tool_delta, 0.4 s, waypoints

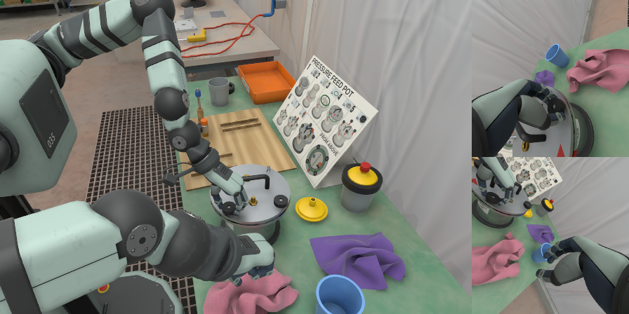R 4 460 267, 0 100 0, 84 0 55, 22, tips 13 22 105, 20 56 105, 5 56 105, -8 34 56. L -33 553 491, 1 100 2, -93 0 37, 24, tips 14 -21 104, 20 -59 105, 4 -57 105, -9 -36 47. Camera 719, -2 63 77, 100 3 0

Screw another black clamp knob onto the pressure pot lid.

R500500500500500500501t500500500i500500500m500499500r500500500 L500501501500501535485t501472489i498515496m500513494r500500500
